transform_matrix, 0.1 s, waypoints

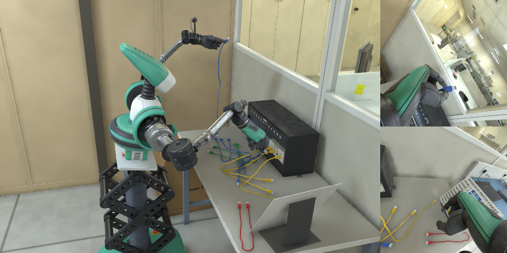R 485 -346 1048, 13 16 -98, 77 -64 0, 14, tips 15 26 124, 15 67 125, 7 44 74, -10 40 66, -21 39 59. L 547 315 1391, 80 -59 -9, -56 -79 24, 1, tips 13 -36 123, 16 -58 125, 7 -45 63, -10 -42 56, -22 -42 51. Base. Camera -137 -1617 1776, 22 88 -41, 97 -24 0
right matrix: 0.631 0.765 0.128 0.485 0.750 -0.644 0.155 -0.346 0.201 -0.002 -0.980 1.048; gripper: 0.014; thumb: 0.015 0.026 0.124; index: 0.015 0.067 0.125; middle: 0.007 0.044 0.074; ring: -0.010 0.040 0.066; little: -0.021 0.039 0.059
left matrix: 0.214 -0.563 0.799 0.547 0.136 -0.792 -0.595 0.315 0.967 0.236 -0.093 1.391; gripper: 0.001; thumb: 0.013 -0.036 0.123; index: 0.016 -0.058 0.125; middle: 0.007 -0.045 0.063; ring: -0.010 -0.042 0.056; little: -0.022 -0.042 0.051
base: 0.000 0.000 0.000

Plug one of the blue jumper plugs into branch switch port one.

right matrix: 0.631 0.765 0.128 0.485 0.749 -0.644 0.155 -0.347 0.201 -0.002 -0.980 1.049; gripper: 0.015; thumb: 0.015 0.027 0.125; index: 0.015 0.068 0.126; middle: 0.006 0.043 0.073
left matrix: 0.214 -0.563 0.799 0.547 0.136 -0.792 -0.595 0.315 0.967 0.236 -0.093 1.392; gripper: 0.000; thumb: 0.017 -0.055 0.115; index: 0.020 -0.037 0.115; ring: -0.011 -0.042 0.056; little: -0.021 -0.041 0.052
base: 0.000 0.001 0.001
